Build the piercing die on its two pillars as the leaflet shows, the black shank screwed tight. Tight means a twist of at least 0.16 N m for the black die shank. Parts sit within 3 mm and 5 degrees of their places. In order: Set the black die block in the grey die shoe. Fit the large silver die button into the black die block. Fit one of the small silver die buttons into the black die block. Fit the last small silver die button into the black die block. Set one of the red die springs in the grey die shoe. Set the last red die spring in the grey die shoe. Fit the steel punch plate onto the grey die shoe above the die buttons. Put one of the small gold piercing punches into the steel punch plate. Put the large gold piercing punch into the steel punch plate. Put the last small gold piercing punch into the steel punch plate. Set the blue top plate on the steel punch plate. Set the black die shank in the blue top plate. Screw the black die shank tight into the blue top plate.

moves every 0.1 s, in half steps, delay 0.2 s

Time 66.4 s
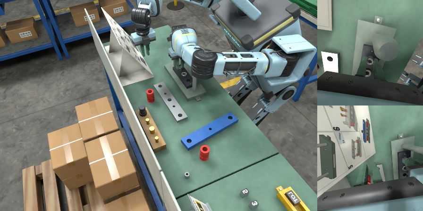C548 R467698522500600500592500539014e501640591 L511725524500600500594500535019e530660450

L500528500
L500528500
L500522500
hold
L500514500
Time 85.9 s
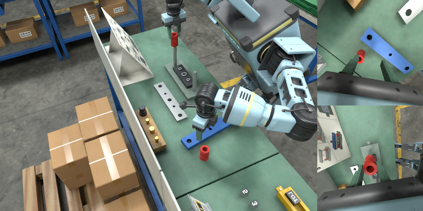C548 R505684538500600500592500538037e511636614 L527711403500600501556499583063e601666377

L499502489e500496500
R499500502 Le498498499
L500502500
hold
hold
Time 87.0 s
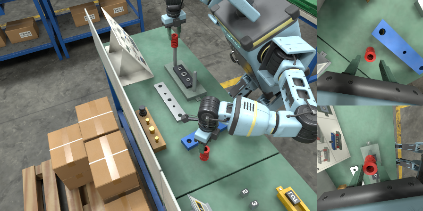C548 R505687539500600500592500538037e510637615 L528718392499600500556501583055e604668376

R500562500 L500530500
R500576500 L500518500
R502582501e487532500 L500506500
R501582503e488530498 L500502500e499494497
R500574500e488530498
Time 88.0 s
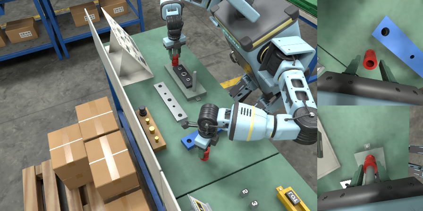C548 R505719539500600500592500538037e504651614 L528726392499600500556501583055e604669376

hold
hold
R500504500500500500516 L500500500500500500460
L500500500500500500460
L500500500500500500460
L500500500500500500463
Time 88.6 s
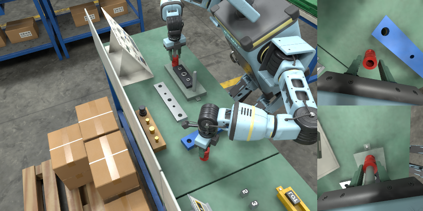C548 R505720539500600500592500538044e504652614 L528726392499600500556501583042e604669376

hold
hold
R500484500 L499486504500498500500
R500456500 L501458511500496500500
R500428500 L500434534500490500500
R500410500e517456506 L498428563500482500500
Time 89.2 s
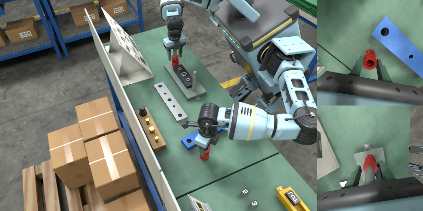C548 R505718539500600500592500538053e504652614 L528724392499600500555501584036e604669376

R496406494e516452495 L496438583500476500500
R487410483e508460482 L497452594500472500500
R472438463501498498500e494472460 L497460598503470499500
R455478439501496498500e479488436 L499460601503470499500
R448520428e470506425 L497462600500470500500e447466521
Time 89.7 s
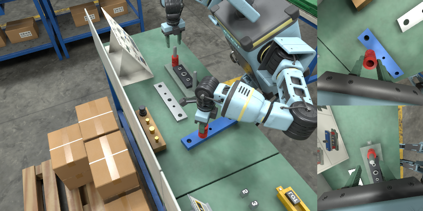C548 R503694536500600500592500538053e508641614 L528708412499600500537501593036e598664377

R451552431500498500500e471520429 L497462600500470500500e442462523
R456570441499498502500 L496460602502470501500e440460529
R462580448499498502500 L498460602502470501500
R468576456499498502500 L498458602502468501500
R473560466 L497460600500470500500
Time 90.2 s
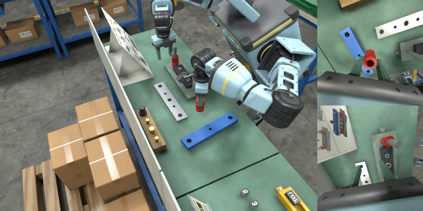C548 R490704519501600501591499541053e501643596 L527698439500600500510500600036e583655383

R482540477 L497462600500470500500e438450555
R493520489 L498460602502470501500e442448561
L499462601502468501500e447450565
R500502500500498500500 L499468601502468501500e449454572
L498480590500472500500e455464567
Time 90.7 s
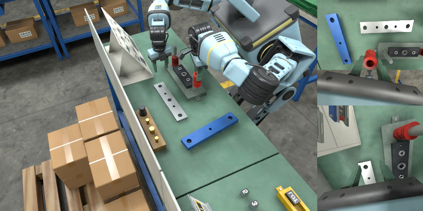C548 R485715512500600501591500541053e497650587 L527688464500600500484500599036e566642397

L498496571500480500500e465476556
L499504548502486501500e478486535
L500504519e491496514
L499500504e499498504
hold
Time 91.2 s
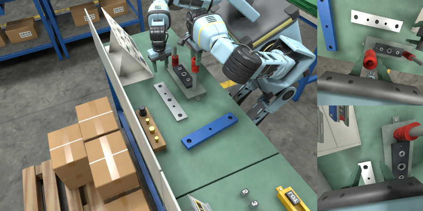C548 R485715512500600501591500542053e497650587 L527685486500600500462500593036e555634413

hold
hold
L500510500
L502522501501498498500
L502528501
L500528500
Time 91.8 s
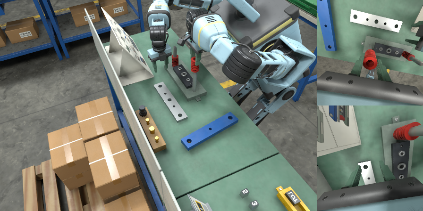C548 R485715512500600501591500542053e497650587 L527686486500600501462499593036e554634413

L500544500
L500562500
L500576500e485528501
L500582500
L500580500
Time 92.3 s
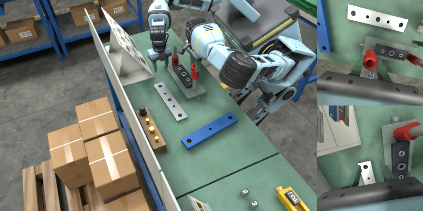C548 R485715512500600501591500542053e497650587 L527695486501600501461500592036e552639412

L501572498
L501556498
L500538500
L500518500
L500506500
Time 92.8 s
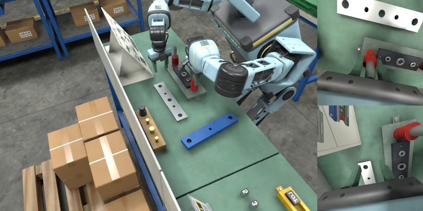C548 R485715512500600501591500542053e497650587 L527718486501600501461499592036e548649412

hold
hold
hold
L500504500500500500516
hold
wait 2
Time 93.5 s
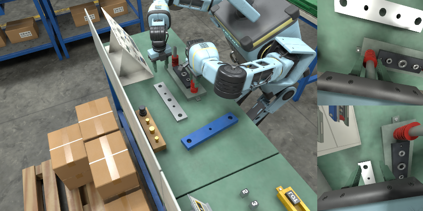C548 R485715512500600501591500542053e497650587 L527720486501600501461500592036e547650412

L500484500
L500456500
L499426502e516456503
L500408500
L493408489
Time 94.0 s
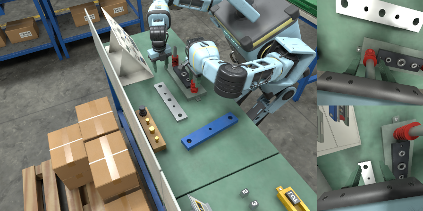C548 R485715512500600501591500542053e497650587 L527718486501600501461500592052e548648412

L481424468
L466454445500500500497
L453490424
L448514414e526524460
L447522411e524524464
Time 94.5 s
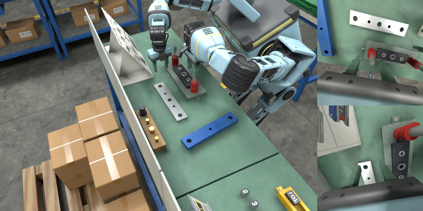C548 R485715512500600501591500542053e497650587 L524696481500600501461499592052e555640408

R504502487500500500504 L446524413
R509508465 L445526410
R514516444500500500507 L445526410497500501497
R518520426 L447524411
R519522416500502500507e503508419 L446524413e508516488
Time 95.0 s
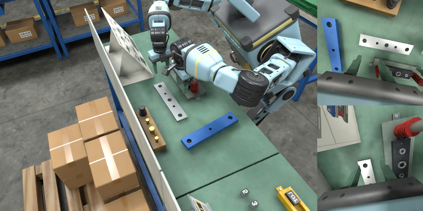C548 R486716509500600501591500542057e497651584 L508701456500600501461499592049e561648399

R522522414 L446524413
R522522414497500501507 L446522413
R521522416497500501500 L448524414500500500500
R517518428500502500504 L448524414500500500497
R514514444 L448524416
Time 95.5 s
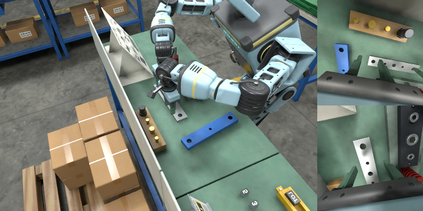C548 R491722487500600500591500541077e498654562 L493707432500600501461499592046e562654395

R510510463 L453520424
R504504482 L460516441
L474510462
L487504483e494498506
R500500500 Le499494502
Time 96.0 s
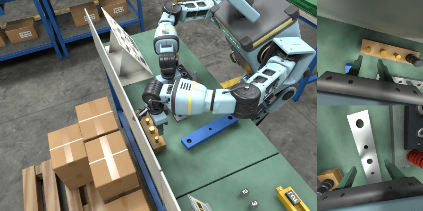C548 R494725474500600501591500541081e501658549 L481713411500600501461499592043e557660398

hold
hold
L498500499
hold
hold
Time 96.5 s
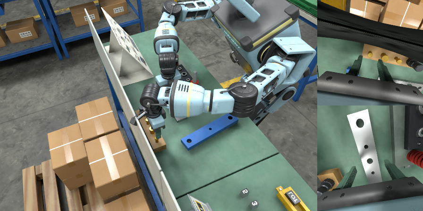C548 R494725474500600500591500541081e501658549 L479714409500600501461499592043e556659399

hold
R500526500499500502492 L500524500500502500492
R500552500 L500546500
R500558500500498500500 L500552500500500500500
R498544499 L498540499
R500524500 L500524500
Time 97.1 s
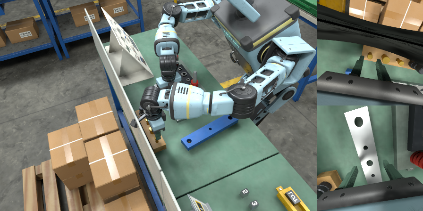C548 R494731474499600500591501541073e501661549 L479718409500600501462499593035e556662399

R500510500
L500502500
L500502500
hold
R502500501
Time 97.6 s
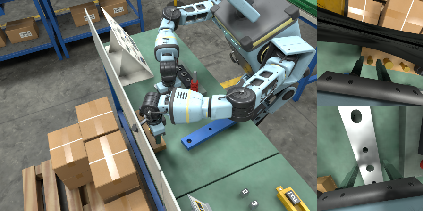C548 R494737474499600500591501541073e501665548 L479724409499600501462499592035e555665399

hold
hold
R498500499500500500460 L500500500500500500465
R498500499500500500460
R500500500500500500460
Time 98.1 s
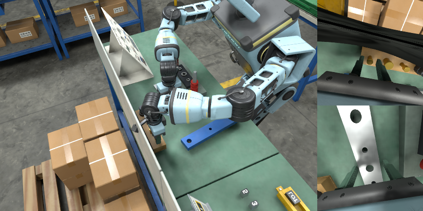C548 R494737474499600500591501541073e501665548 L479724409500600501462499592035e555665399

R500500500500500500460
R501496503500500500490
R503472509500500500490
R503442522500502500490e496456526
R505410537
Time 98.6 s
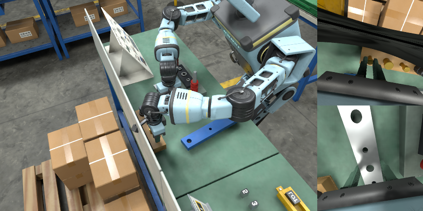C548 R494737474499600500591500541056e501665548 L479724409499600501462499592017e555665399

R509386551
R510382560499502502500
R508390559
R510398560500504500500
R509400558
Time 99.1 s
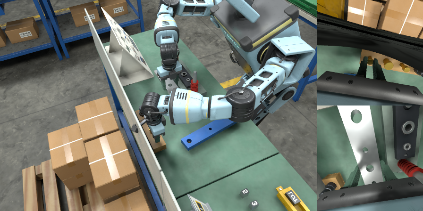C548 R496720483500600500591500540056e499651561 L478724408500600501462499592017e556665399

R508414547
R507432536e510466541
R505456518498502499500e507478523
R503474505e504488508
R500486500e503494499
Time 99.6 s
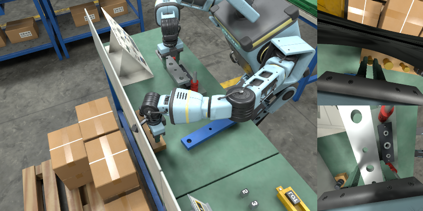C548 R499698499499600501592500539056e500641575 L478724409500600501462499592017e555665399

R500486500e502496501
Re502496501
hold
hold
hold
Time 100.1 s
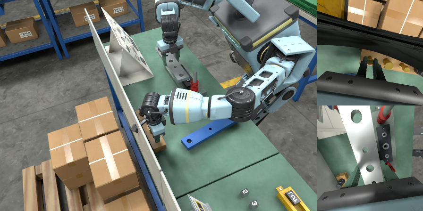C548 R499696500500600500593500538056e501640577 L478724409500600501462499592017e555665399

hold
L502500501
R503488499 L504500501
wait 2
R502488501
hold
R515488511
R539486530
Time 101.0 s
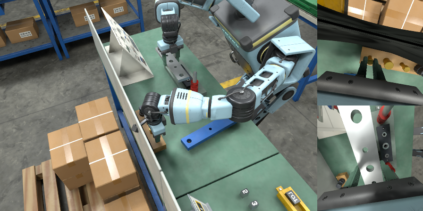C548 R499696500500600500593500538056e501640576 L479724409499600501462499592017e556665398

R561486545e508482540
R571484553500498500500e511478544
R563492546e509484537
R541502528e505494523
R521510513e499504508
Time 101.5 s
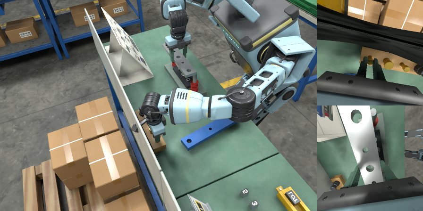C548 R510695508500600500592500538056e502637584 L479724409500600501462499592017e556665398

R507512504e497506501
R502516501e496508499
R502526501e495512496
R502534501e493516496
R502540501e494516494
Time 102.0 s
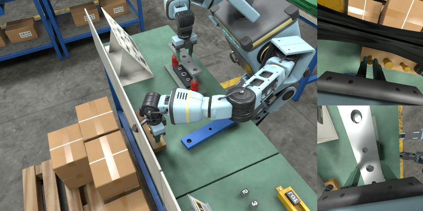C548 R516701512500600500592500538056e501639587 L479724409500600501462499592017e556665398

R502540501e494516494
R502532501e494518494
R502518501e497508495
R502502501e501498496
Re502496501
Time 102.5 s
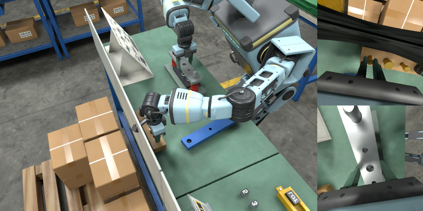C548 R516713512500600500592500538056e499645586 L479724409500600501462499592017e556665398

hold
R502490501
hold
hold
R502502501500500500514
hold
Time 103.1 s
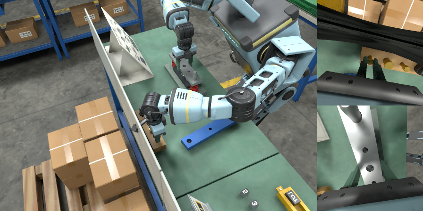C548 R516715512500600500592500538056e499645586 L479724409500600501462499592017e556665398

hold
hold
R499486502 L500486500
R497456501 L500460500e501478503
R487438515 L503434509e506464502
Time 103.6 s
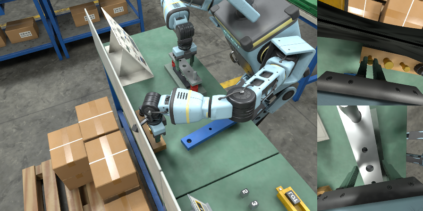C548 R516715512500600500592500538070e499645586 L479724409499600501462499592017e556665398

R466436539 L508418528
R447442558e519482571 L514426553
R438448568 L519446582
R435458571 L526468599
R433470575502500501500 L529482604e496476511
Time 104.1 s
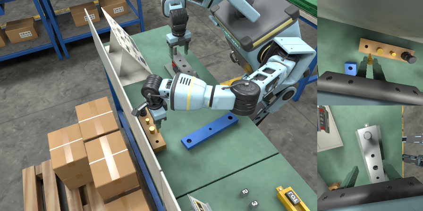C548 R508699521500600500592500538070e502640596 L481707417499600500462499592017e557657399

R431488576 L528488606
R431508576 L530488609
R431526574 L530490609
R437540572e514530547 L528490608
R439548571e515530543 L528490606502500501500e476480534
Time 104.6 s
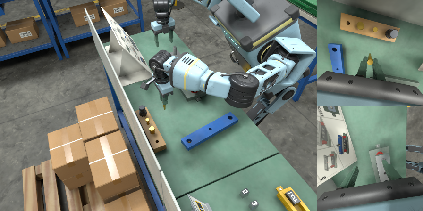C548 R490696542500600500592500538070e507645615 L490703445500600500462500592017e555651402

R440548569e513532538 L528488606e474478542
R444544562e511530531 L530488609e472480548
R454536550e508522520 L528488608e467484555
R470524532 L528490606e471482558
R487508513 L530490607e471482564
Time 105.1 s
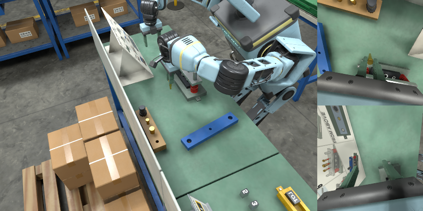C548 R474708560500600500592500538070e511653626 L498700475499600501462499592017e548646413

L530490607e471484570
R500500500 L530488609e475480576
L528488608
R500500500501500498500 L528490608
L526492595
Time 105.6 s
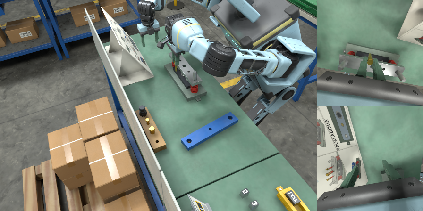C548 R471710562500600500592500538070e511655628 L505697501500600501462499592017e540641432

R500500500 L520498574
L514502547
L506502521
L501500504
L500500500
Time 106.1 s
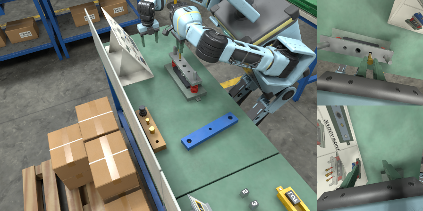C548 R471710563501600500592499538070e511655628 L512696524500600501462499592017e536640450

hold
hold
L500500500
hold
L498500499
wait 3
L500510500
L502522501502500501500
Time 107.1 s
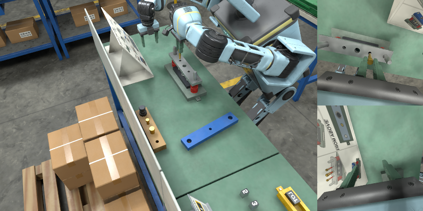C548 R471710563500600500592499538070e511655628 L511696524500600501462499592017e536640450

L500528500e497508495
L500528500e496510499
L500536500e494516500
L500548500e492522499
L500544500e494518500
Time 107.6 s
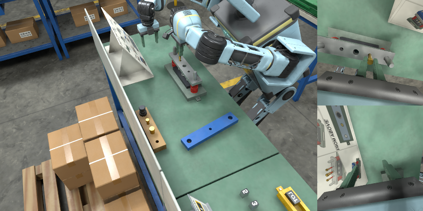C548 R471710563500600500592499538070e511655628 L511702524500600502462498592017e535642450

L500534500e496512499
L500518500
L500508500
hold
hold
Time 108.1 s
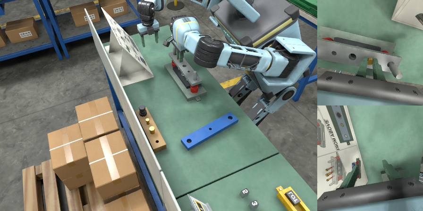C548 R471710563500600500592500538070e511655628 L511711524500600502462498592017e534646450

hold
L500504500501500498515
hold
hold
hold
L500488494
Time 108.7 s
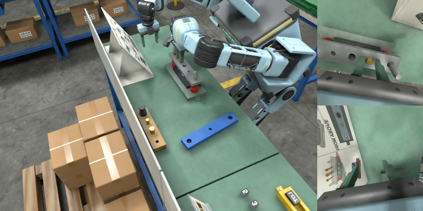C548 R471710563500600500592499538070e511655628 L511712524500600502462498592030e534647450

L497462491
L489452469500500500503
L477470436
L467492409
L465506400e517506428
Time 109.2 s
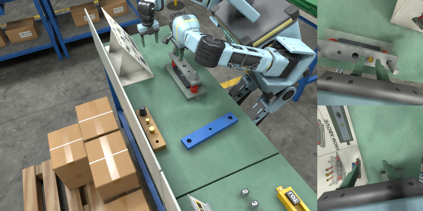C548 R471710563500600500592499538070e511655628 L510705521500600502462498592034e535644447

L465510400498500499504
L467508403
L465510402
L465510402
L465510402499500502504e526508447
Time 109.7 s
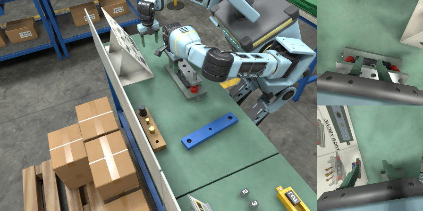C548 R471710563500600500592500538070e511655628 L501706496500600502462499592039e540646428

L465510402
L465510402
L465512402
L465510402498500499503
L467510403
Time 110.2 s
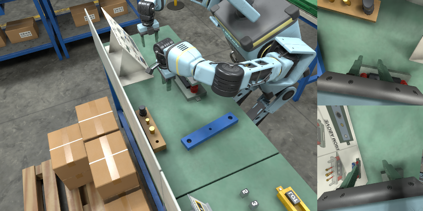C548 R471710563500600500592500538070e511655628 L492708472499600502462498592043e546651413

L464510404e513512479
L465512402e509510484
L466510405500500500504e506510489
L466510405
L469508414
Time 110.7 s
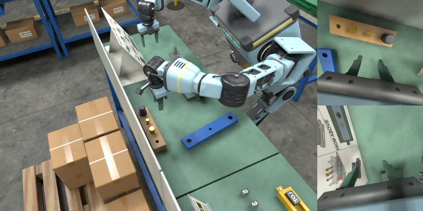C548 R471710563500600500592500538070e511655628 L482711445500600501462499593046e550655406

L476506431497500501500
L485506457
L492502480
hold
hold
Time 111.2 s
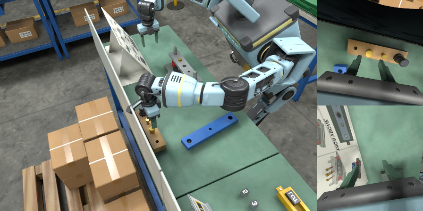C548 R471710563500600500592500538070e511655628 L474714422500600501462499593050e550659406

hold
hold
L500524500500500500493
L500548500
L501554498
L500540500e498512499
